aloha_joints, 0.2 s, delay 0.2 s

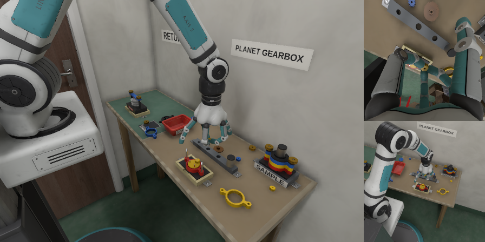R joints 19 27 119 0 34 92, 491 -145 107, 0 0 -100, -35 -94 0, 11, tips 0 -13 132, 93 -30 144, 8 11 132, -8 11 132, -89 -29 145. Torso joints 706. Base. Camera 106 -549 511, 49 72 -50, 82 -57 -2
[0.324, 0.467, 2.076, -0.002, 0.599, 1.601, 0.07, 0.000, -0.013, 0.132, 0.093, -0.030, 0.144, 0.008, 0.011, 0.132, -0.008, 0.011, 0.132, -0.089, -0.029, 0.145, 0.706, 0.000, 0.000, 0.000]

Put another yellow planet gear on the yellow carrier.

[0.338, 0.434, 2.244, 0.000, 0.472, 2.238, 0.00, 0.000, -0.007, 0.128, 0.092, -0.030, 0.145, 0.004, 0.006, 0.128, -0.004, 0.006, 0.128, -0.089, -0.029, 0.145, 0.706, 0.000, 0.000, 0.000]
